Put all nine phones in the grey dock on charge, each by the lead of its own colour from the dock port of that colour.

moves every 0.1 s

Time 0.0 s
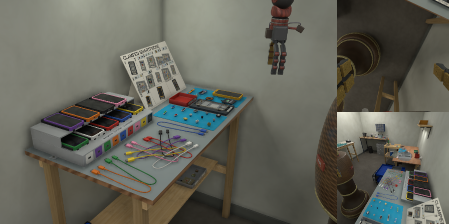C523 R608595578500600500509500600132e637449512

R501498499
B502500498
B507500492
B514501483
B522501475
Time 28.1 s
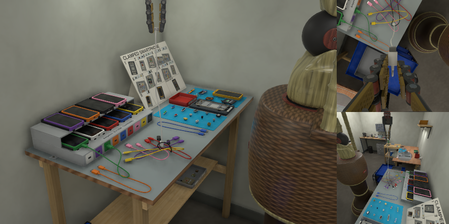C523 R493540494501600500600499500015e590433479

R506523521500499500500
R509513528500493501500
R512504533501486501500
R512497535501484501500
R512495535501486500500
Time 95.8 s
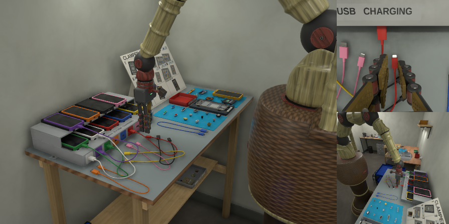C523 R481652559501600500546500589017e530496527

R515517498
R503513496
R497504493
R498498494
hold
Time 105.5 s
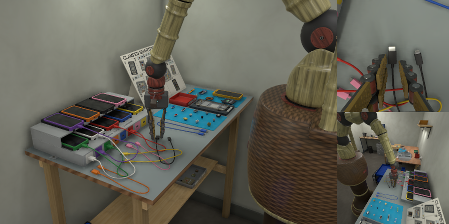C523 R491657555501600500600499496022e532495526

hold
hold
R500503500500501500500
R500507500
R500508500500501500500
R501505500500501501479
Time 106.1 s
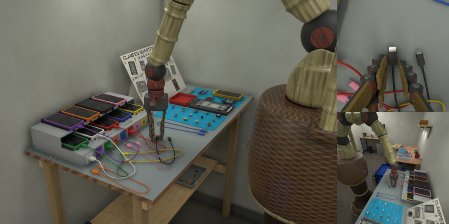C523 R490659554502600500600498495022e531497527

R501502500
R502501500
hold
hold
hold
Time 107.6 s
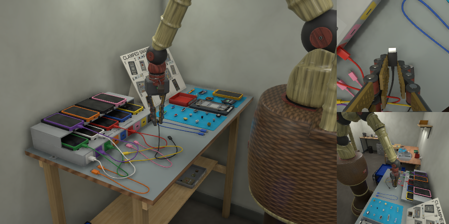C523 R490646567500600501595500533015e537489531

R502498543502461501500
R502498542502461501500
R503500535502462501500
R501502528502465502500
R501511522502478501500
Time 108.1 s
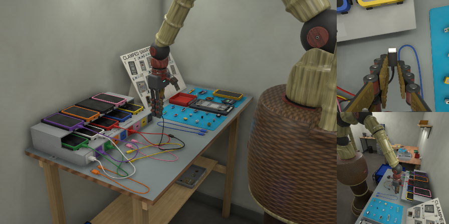C523 R491647586497600502555500584015e540494540

R500519516501491500500
R499521509
R497515505
R498506501501500501500
R500500499
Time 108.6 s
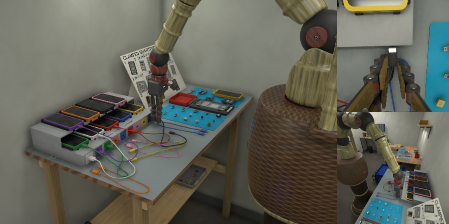C523 R490656592497600502548500588015e539503544

hold
hold
hold
hold
hold
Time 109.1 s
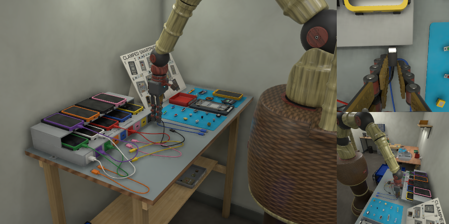C523 R490655592496600503548500588015e539503544

R500498498
hold
hold
hold
R500499500
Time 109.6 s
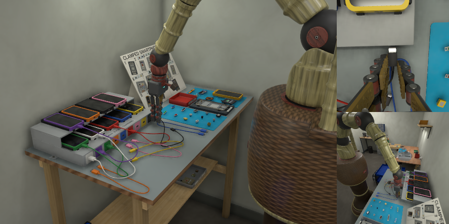C523 R490655591496600503548500588015e539503544

R498499501
R497498501
R496498501
R495497502
R493496504501500501500
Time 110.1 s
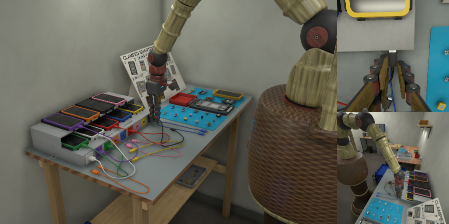C523 R488655592497600502548500588015e538504544

R490495506
R487494507502500503500
R486494508
R486493508
hold
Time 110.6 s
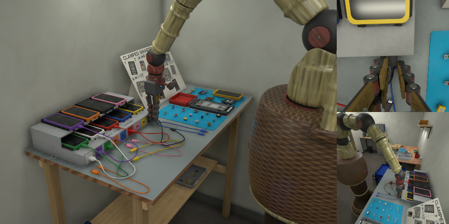C523 R486656593497600502548500588015e537506545

hold
R495495503502500503500
R500498500501500501510
R502498499501500501507
hold
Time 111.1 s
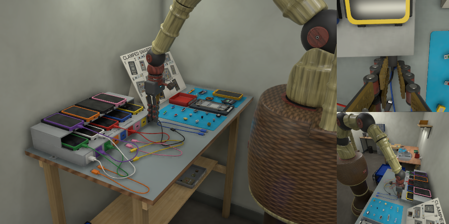C523 R486656593497600503548499588015e537505545

hold
hold
R502498498
R502497498
R501492498
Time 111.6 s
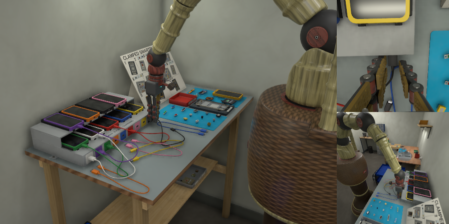C523 R487655593496600503548499588022e537504544

R500487497
R495484487
R489485473499501499500
R480485458499502499500
R474485448499503498500
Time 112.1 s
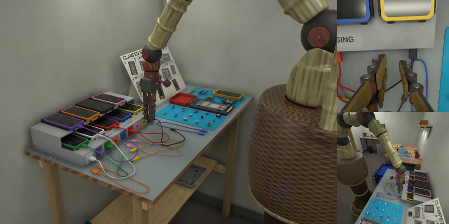C523 R481649581497600502550500587022e536498538

R470484441499504498500
R469483439499504498500
R469483439499503499500
R471486440498503499500
R474497447498503499500
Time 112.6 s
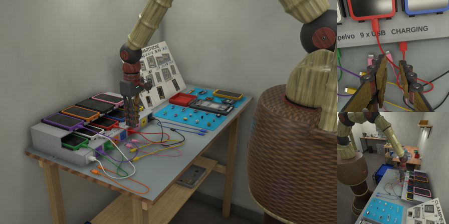C523 R465642551500600501555499583022e527492520

R479510457498503499500
R488526474
R496533490
R501530500
R502521502
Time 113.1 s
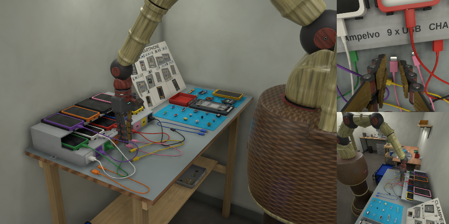C523 R460655542501600500557499582022e520502515

R502509501
R503503500
hold
hold
hold
hold
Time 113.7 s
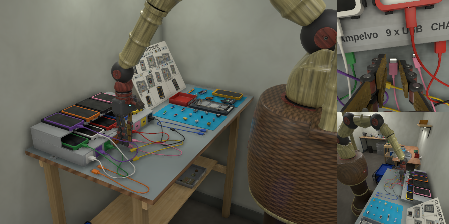C523 R461657542501600500557499582022e519504515

R502498501
R502498502
hold
hold
hold
R504499497500502500500
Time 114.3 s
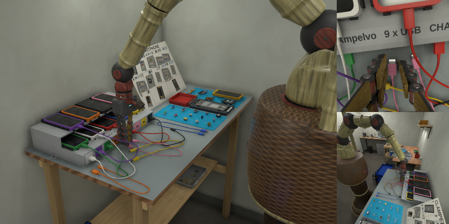C523 R461657542501600500557500582022e519504516

R507500495500503500500
R507503496
R504505499
R502506500
R502504500
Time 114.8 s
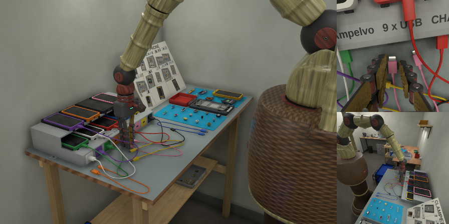C523 R462659541501600500559499581022e519505515

R505502497
R509499494
R511499493
R510499494500500500478
R506500497
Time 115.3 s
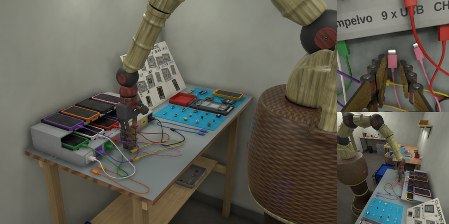C523 R465660538501600500559500581022e520504515

R503500499
hold
hold
hold
hold
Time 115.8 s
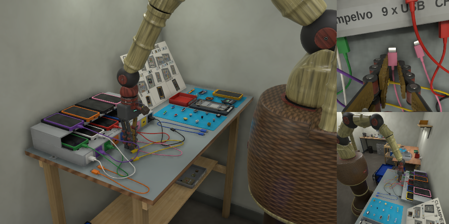C523 R466660538501600500559500581016e520503514

hold
hold
R502488501
R502475503
R505462512500499500500
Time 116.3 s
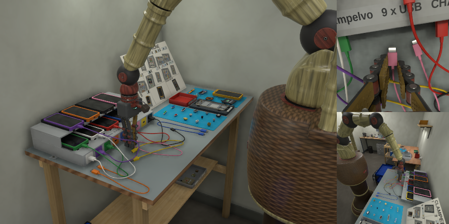C523 R466656539501600500559499581015e521500514

R511460524500498500500
R518472542500496500500
R523488555500494500500
R524500559500493499500
R520504553500493500500
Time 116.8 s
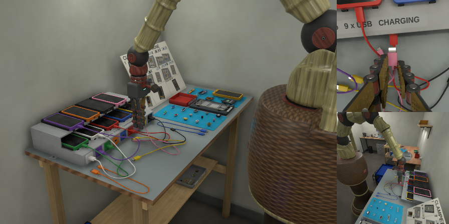C523 R474646559500600500552500585015e529494525

R515513535
R509520519501498500500
R503521507
R498514503
R499507500
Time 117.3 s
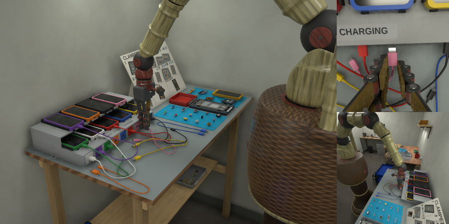C523 R478655570501600500549500587015e530502532

R500501500
hold
hold
hold
hold
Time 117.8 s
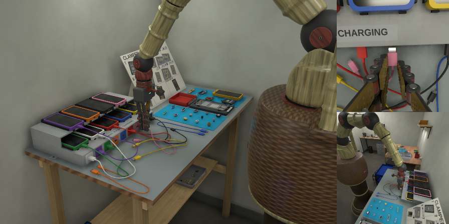C523 R477655570501600500549500587015e529502532

hold
R500498499
R501498498
hold
hold
hold
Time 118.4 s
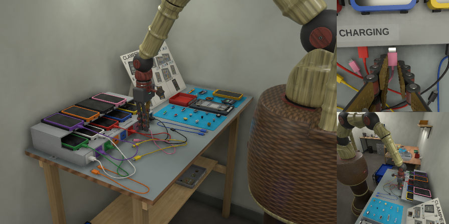C523 R477655570501600500549500587015e529502532

R499499501
R497499502
R497498502
R497498502
R496497503
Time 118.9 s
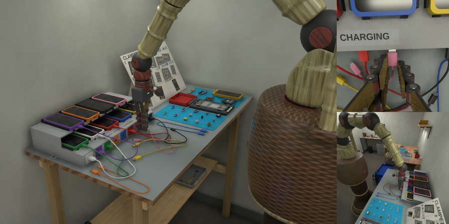C523 R476655570501600500549500587015e529503532

R493496505501500501500
R490496507
R487495508502500503500
R486494509
R485494509502500504500
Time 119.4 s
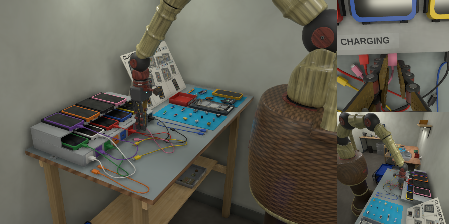C523 R475655571502600500549499587015e528505533

R486493509
hold
R489493507
hold
hold
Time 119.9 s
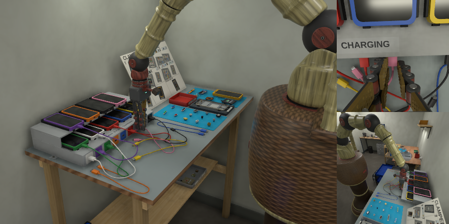C523 R474655572502600499549500587015e527506533

R495496503502500503500
R501498500501500502510
R502498499501500501506
hold
hold
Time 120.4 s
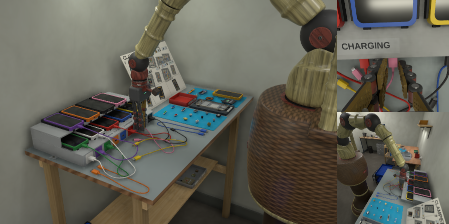C523 R473656572501600500549499587023e528505533

hold
R503492499
R503486498500500500495
R501481491
R500481482500497500500
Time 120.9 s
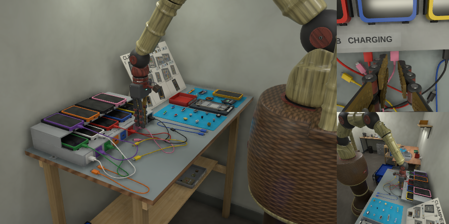C523 R474650569501600500549499587018e529501531

R499485473500486500500
R499489467500474500500
R499493462499468500500
R499496463499469500500
R500507468499478500500
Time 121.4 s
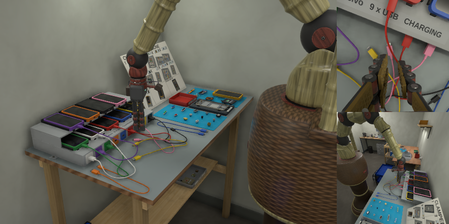C523 R473647552501600501506499600018e528493522

R500515476500489500500
R502521486
R501518496
R501511507499500500500
R501503513
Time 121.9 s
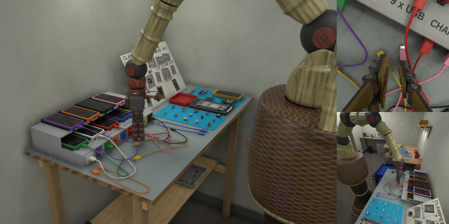C523 R473656549501600500501500600018e525499520

R501498515
R501497512
R501498507
hold
hold
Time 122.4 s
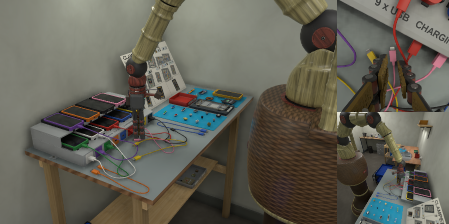C523 R473655553501600500501500600018e525500523

hold
R500502501
R499507501
R500509500
R500508500
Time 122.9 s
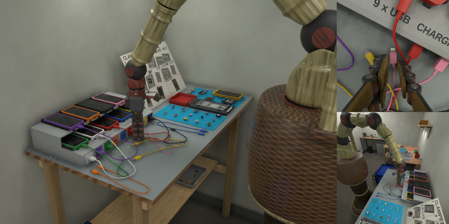C523 R472658553501600500501500600018e524502523

R502506499
R503505498500500501483
R503502498
R503502499500500500500
hold
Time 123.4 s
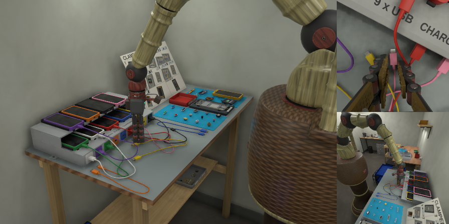C523 R472660553501600500501500600015e524504523

hold
hold
hold
hold
R503490497501501500500
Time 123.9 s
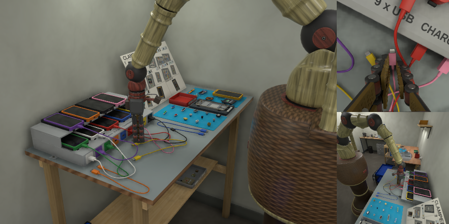C523 R472660552501600500501500600012e524504523

R504477495501503500500
R509460495500505501500
R519452498499507500500
R533454509500512500500
R544463521500517499500
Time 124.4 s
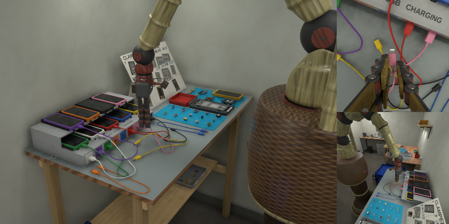C523 R481641553500600501515499599012e532488521

R545471533499519499500
R535476541499518499500
R506481545500515499500
R476486545501512499500
R455489542501510499500
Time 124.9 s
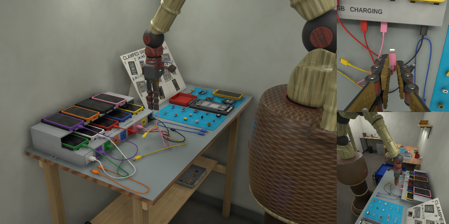C523 R485631574501600500540500591012e540482529

R450492539501508500500
R452495535501507501500
R457499531501505502500
R466506523501503502500
R473512517
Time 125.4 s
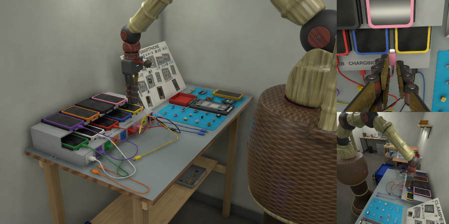C523 R463632589501600500549499587012e531498536

R481513510
R487509506
R494503503
hold
R501498499
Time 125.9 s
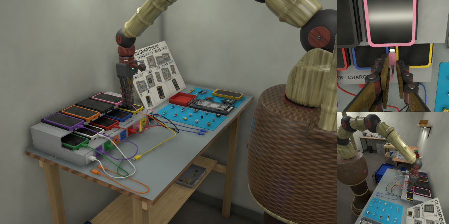C523 R458636592500600501549499587012e527506538

R501498499
hold
R500499500
R499499501
R498498501
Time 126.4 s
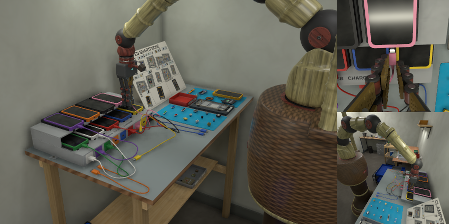C523 R458637592500600501549499587012e527507538

R497498502
R497497502
R499497501
R499497500
R498497501501500501500
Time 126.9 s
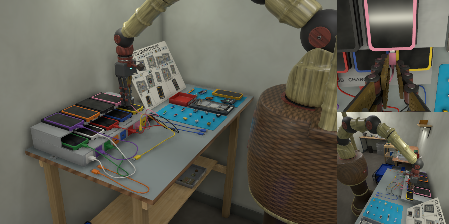C523 R457636593501600501549499587012e526508539

R496497502
R493496504
R492496504501500502500
R493495504
R494495503
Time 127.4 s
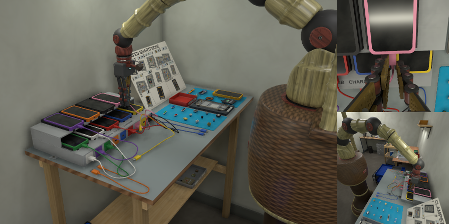C523 R455636594501600501549499587012e526510539

hold
hold
R498497502501500502500
R501498500501500501510
R502498499501500501508
hold
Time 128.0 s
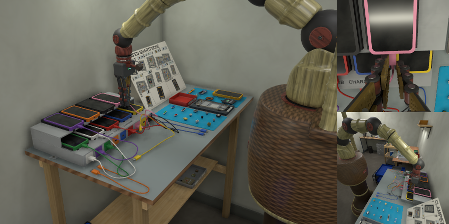C523 R455636594501600501549499587012e526510539

hold
hold
R502498499
R502497499
R502492499
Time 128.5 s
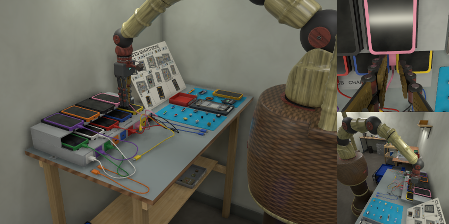C523 R455636594500600501549499587020e526509539

R503486498
R506477493
R510474487500499499500
R510479484502491498500
R510491484505481495500
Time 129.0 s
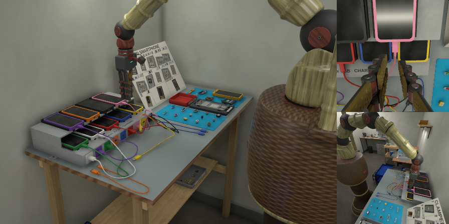C523 R458627590501600502545498589020e529499535

R510500484508472493500
R509502483510466492500
R511503479510464492500
R514503475511464491500
R515503474511464491500
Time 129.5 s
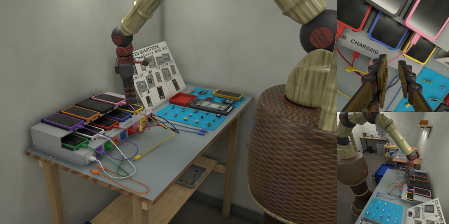C523 R463629580507597521489480597020e527492524

R515503474511464492500
R514504474510464492500
R514504474510464491500
R514504474510464491500
R514504475510464492500
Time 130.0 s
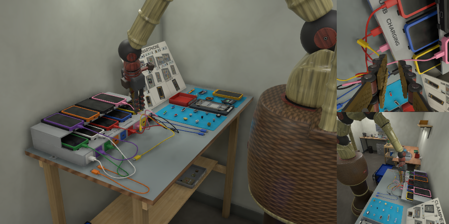C523 R470631567501591542431470566020e529486511

R515504474510464492500
R514504474511463492500e506499481
R513504476511463492500e506499483
R511504478510464492500
R510505482510465492500
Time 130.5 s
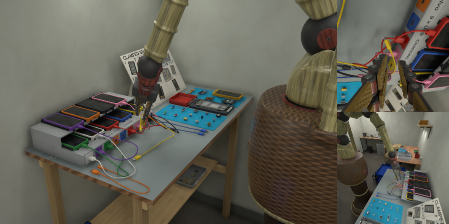C523 R476634554482583553403476505020e535484501

R507507486509468493500
R503517495506480495500
R498525504502492498500
R495525511
R496518511
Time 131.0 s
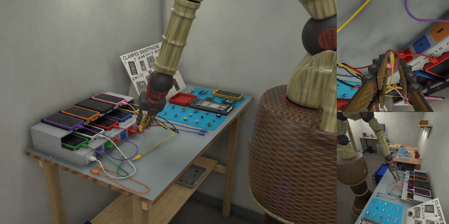C523 R476644552472580553405484474020e535493501

R499508507
hold
hold
hold
R501499500
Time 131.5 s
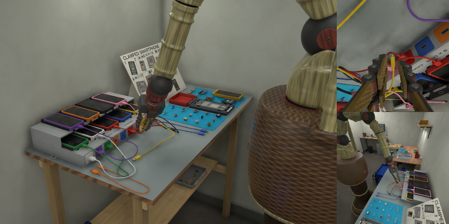C523 R476646554472580553405484474020e535495502

R499500502
R499503504
R499505506
R499507506
R498505505
